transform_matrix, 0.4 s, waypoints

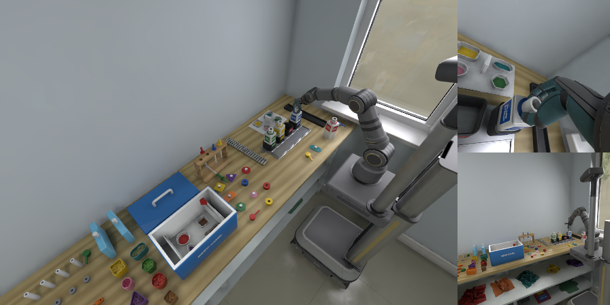R 586 -158 140, 4 1 -100, 84 -54 3, 23, tips 13 21 104, 20 56 105, 5 56 104. Base. Camera 17 953 1059, 51 -44 -74, -71 -71 -6
matrix: 0.541 0.840 0.044 0.586 0.840 -0.542 0.011 -0.158 0.033 0.031 -0.999 0.140; gripper: 0.023; thumb: 0.013 0.021 0.104; index: 0.020 0.056 0.105; middle: 0.005 0.056 0.104
base: 0.000 0.000 0.000

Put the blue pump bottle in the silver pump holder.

matrix: 0.542 0.840 0.032 0.586 0.840 -0.542 0.009 -0.158 0.025 0.022 -0.999 0.143; gripper: 0.008; thumb: 0.014 0.036 0.101; index: 0.018 0.046 0.103; middle: 0.005 0.053 0.103
